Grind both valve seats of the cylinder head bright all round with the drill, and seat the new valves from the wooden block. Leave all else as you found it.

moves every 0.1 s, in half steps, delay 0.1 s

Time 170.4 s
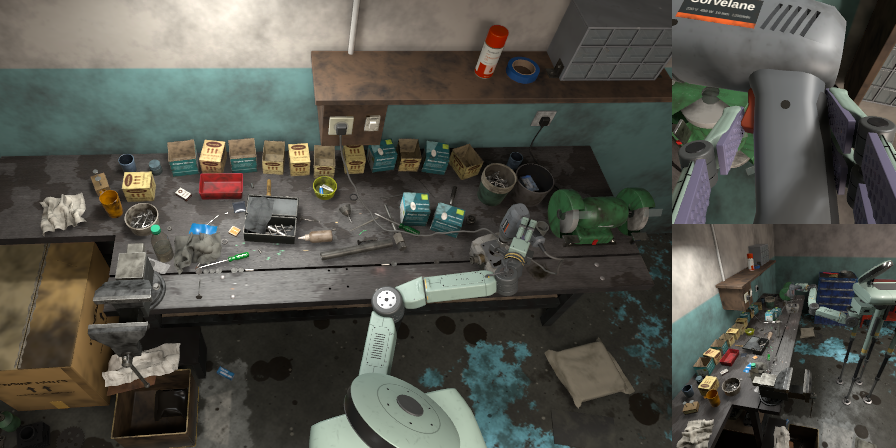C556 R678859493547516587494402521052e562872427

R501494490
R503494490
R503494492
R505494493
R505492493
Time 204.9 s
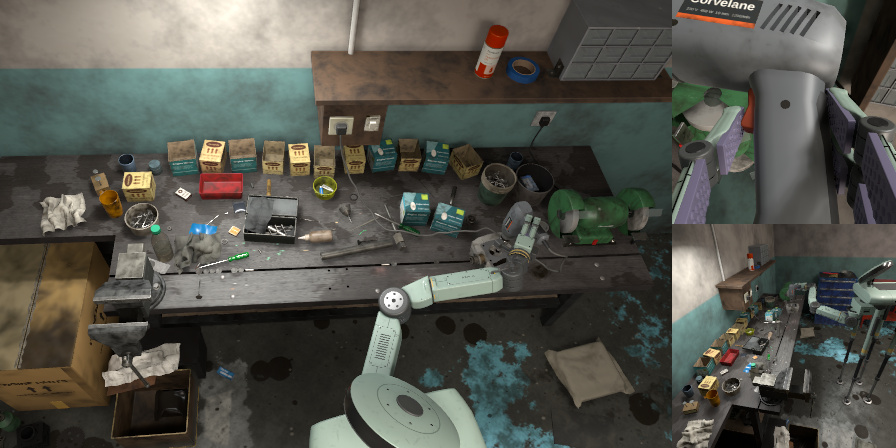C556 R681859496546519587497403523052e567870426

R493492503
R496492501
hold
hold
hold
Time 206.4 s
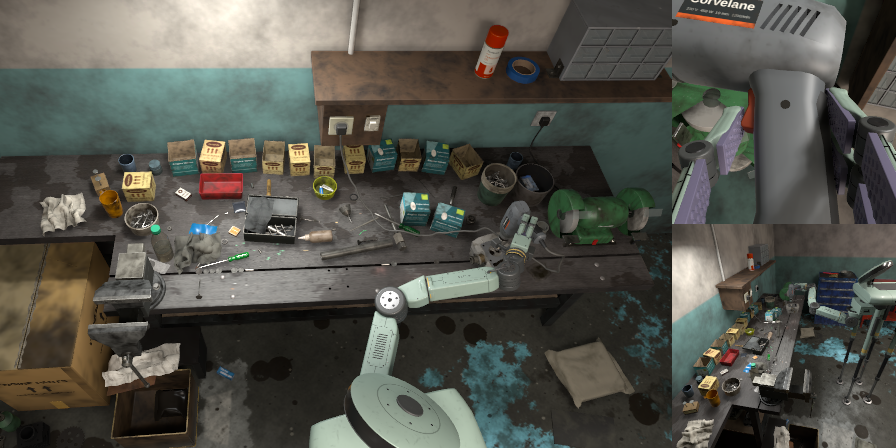C556 R679858496547518586496403523052e564871427

R493492495
R493492495
R495492495
R495494493
R495492493
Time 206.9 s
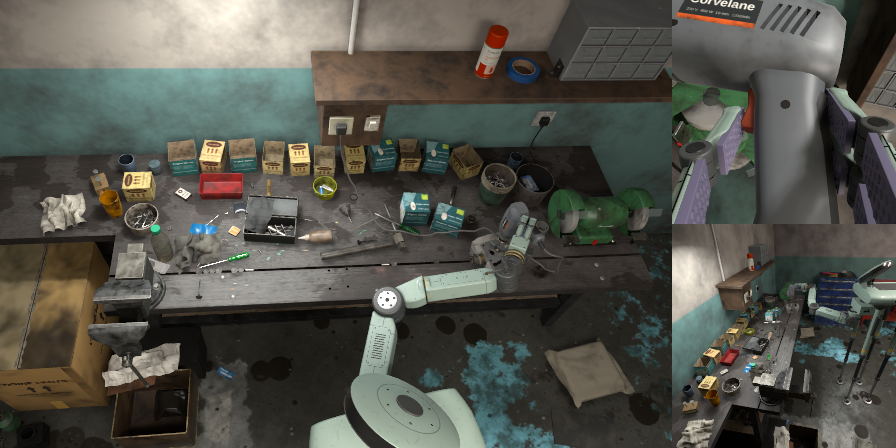C556 R677859495547517586495403522052e562872427

R495492491
R497492492
R497494492
R499494492
R499494492
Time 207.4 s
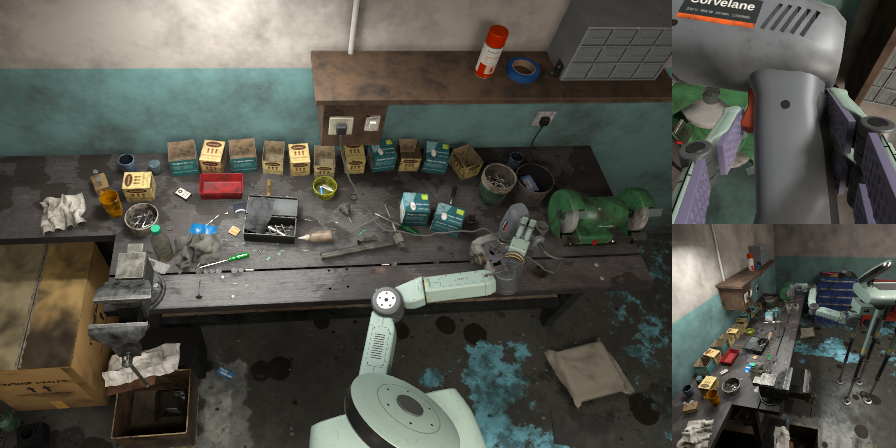C556 R677859494547516587494402521052e562873427

R501494492
R501494492
R501494490
R503492490
R503492492e506486499
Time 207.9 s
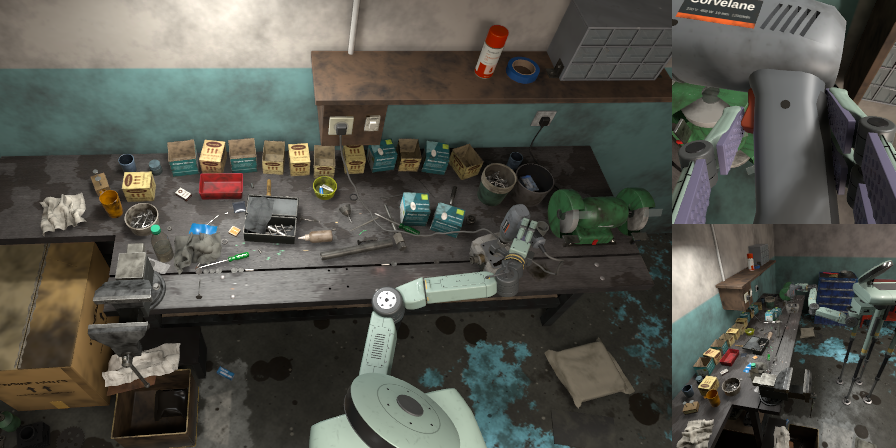C556 R678859492547515587495402520052e562873427

R505492493
R505494493
R507494493
R505494497
R505492495
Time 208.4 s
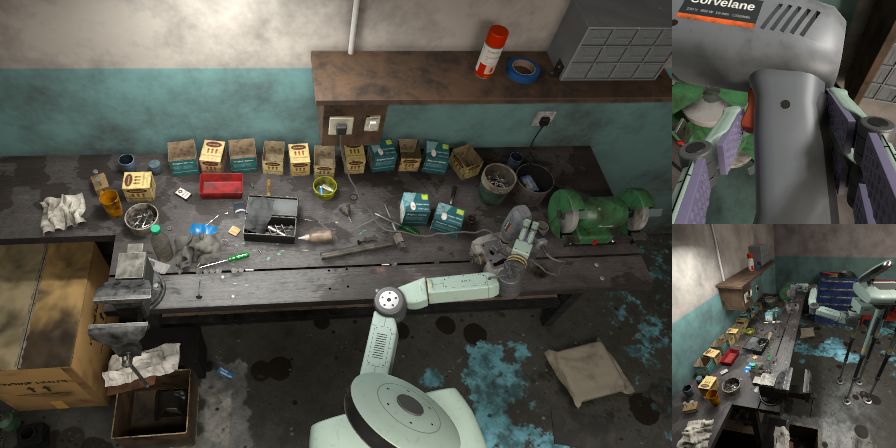C556 R679859492547516587496402520052e564872427

R507492495
R507492495
R507492497
R506490499
R506490499
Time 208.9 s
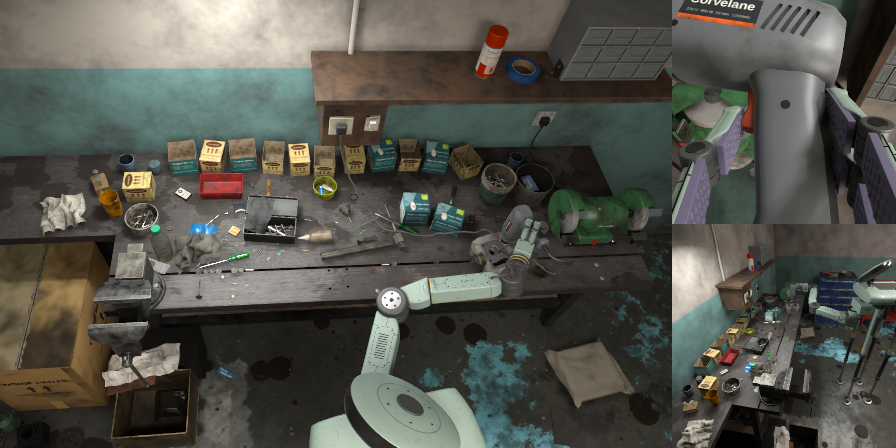C556 R681859493546516587497402520052e565871427

R506490499
R504492499
R504490501
R504490503
R504490503
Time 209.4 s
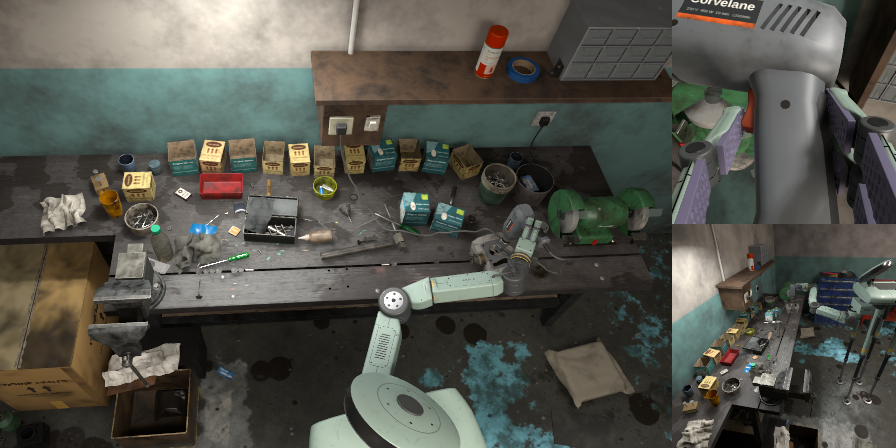C556 R682859494546517587497402521052e567871426

R502492502
R499492504
R499490506
R497492504
R497492504
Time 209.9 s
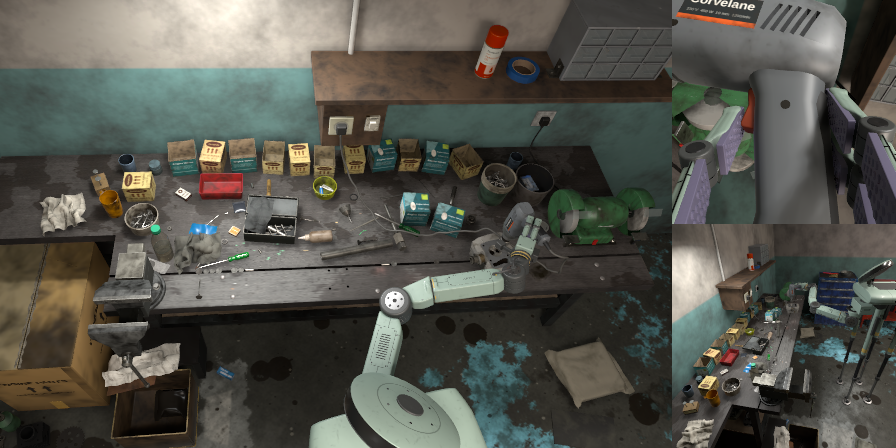C556 R682859495546518587498402522052e568870426

R495492503
R495490505
R495490503
R495492503
R493492503
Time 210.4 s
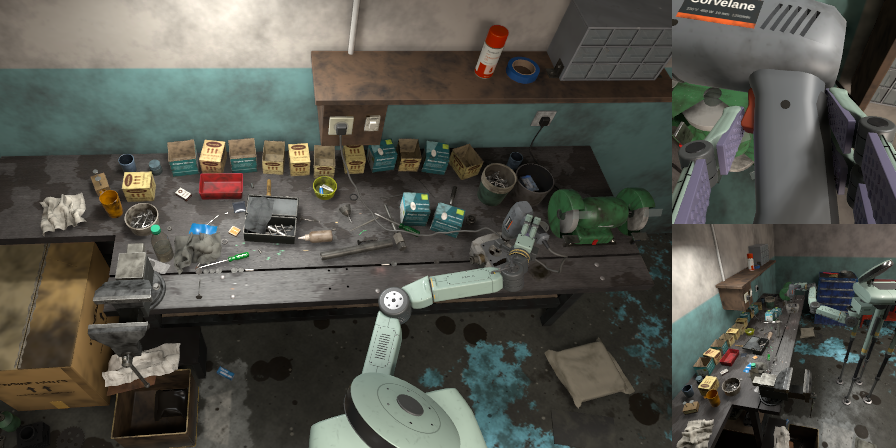C556 R681858496546519587497403523052e567871426

R492492503
R492490501
R492490501
R492492499
R492492499
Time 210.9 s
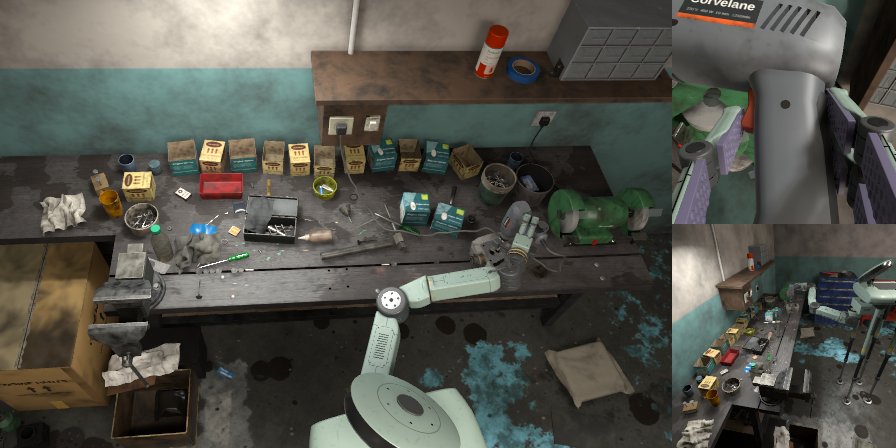C556 R680859496547519586496403523052e565871427

R492492499
R492490499
R492492497
R493492495
R493492493
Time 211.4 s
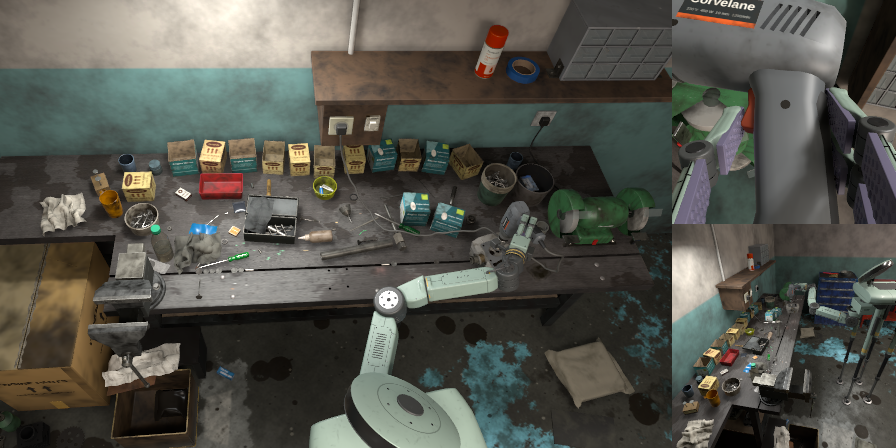C556 R678859496547518586495403523052e564872427

R493492493
R495494493
R495494493
R497494493e496492499
R497494492
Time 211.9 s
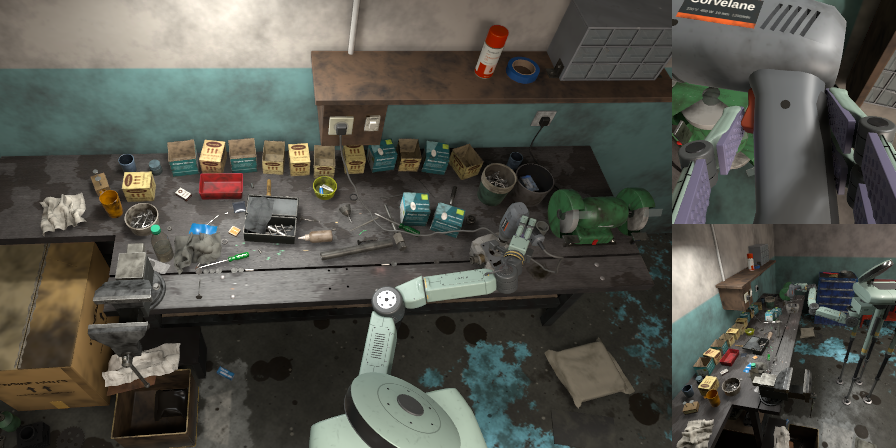C556 R677859495547517586494403522052e562872428

R497492492
R497492492
R499494494
R503498494
R505500495
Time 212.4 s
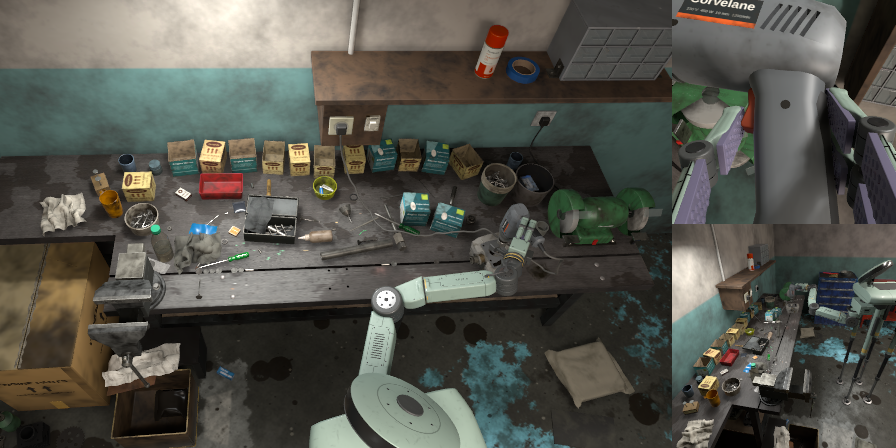C556 R678859493547516587494402521052e562872428

R505502495
R503500494
R503496494
hold
R501490492
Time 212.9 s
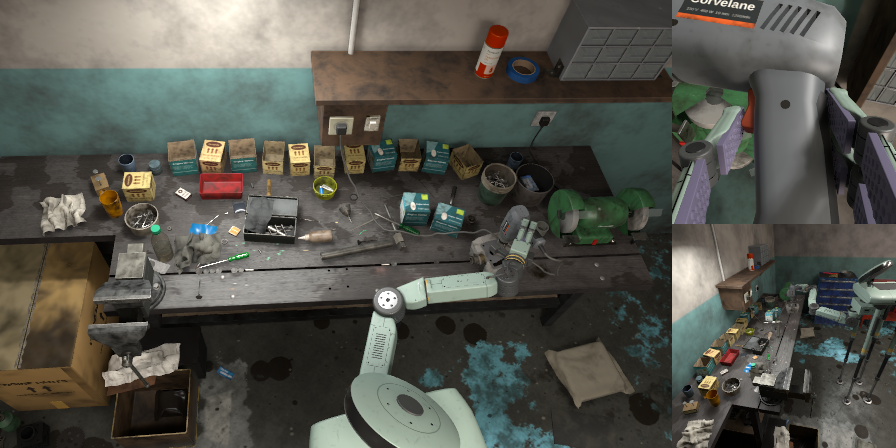C556 R679861493547516587495402521052e563873427

hold
hold
hold
hold
hold
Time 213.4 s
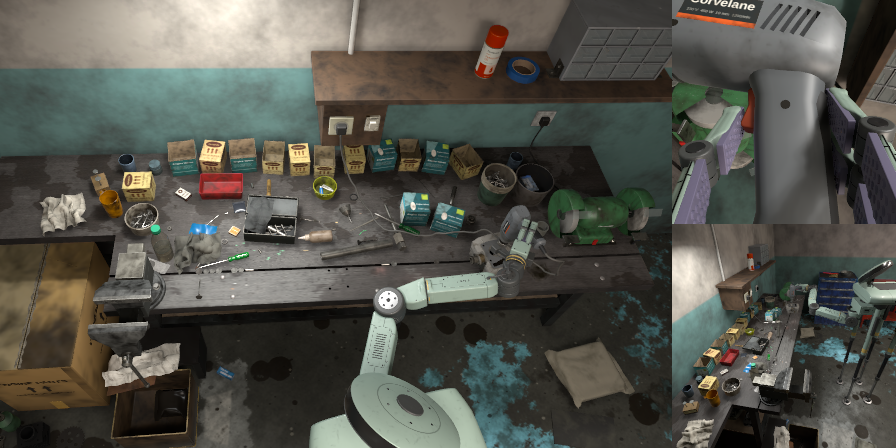C556 R679861493547516587495402520052e563873427

hold
hold
hold
hold
hold
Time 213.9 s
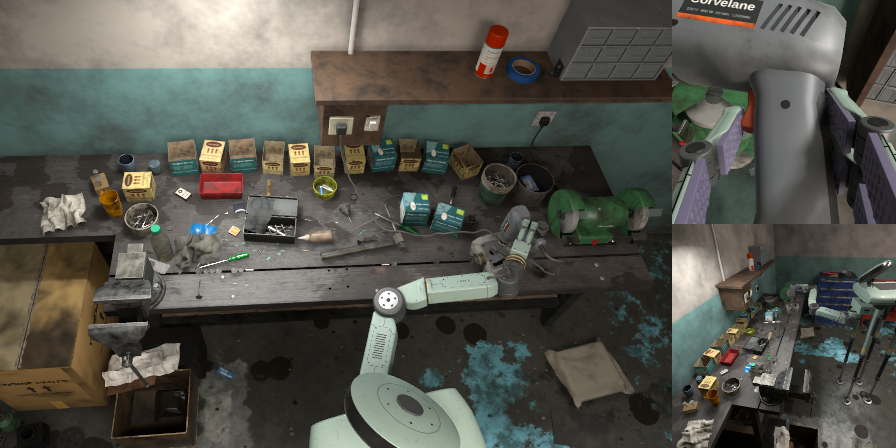C556 R679861493547516587495402520052e563873427

hold
hold
hold
hold
hold
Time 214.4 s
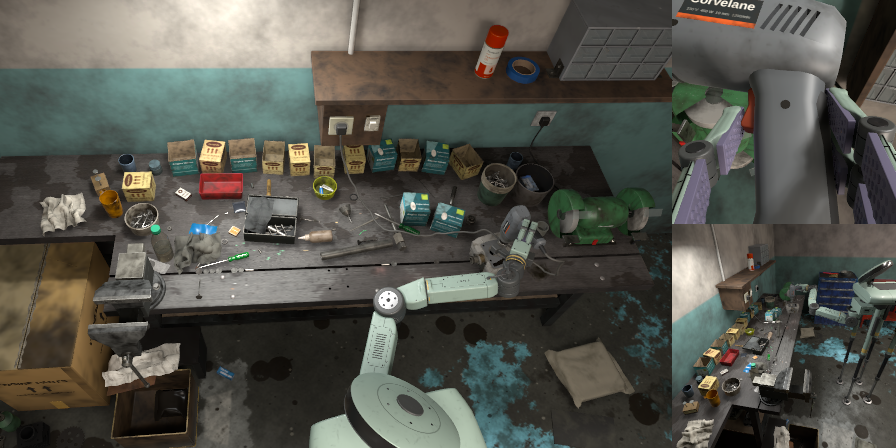C556 R679861493547516587495402520052e563873427

hold
hold
hold
hold
hold
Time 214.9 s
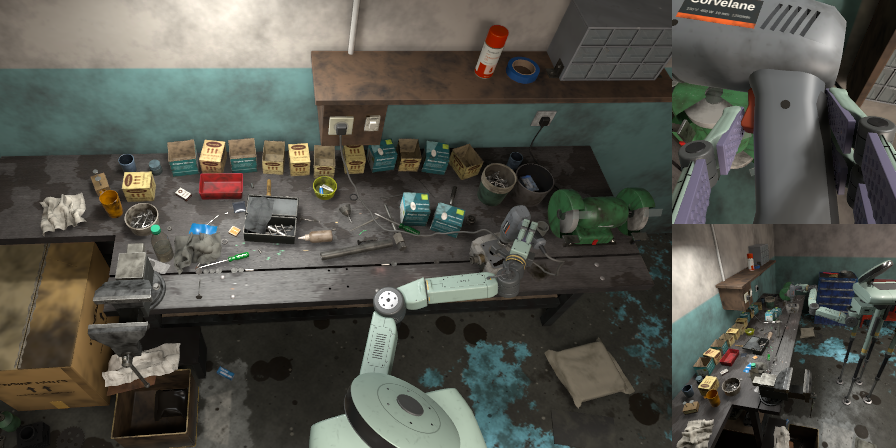C556 R679861493547516587495402520052e563873427

hold
hold
hold
hold
hold
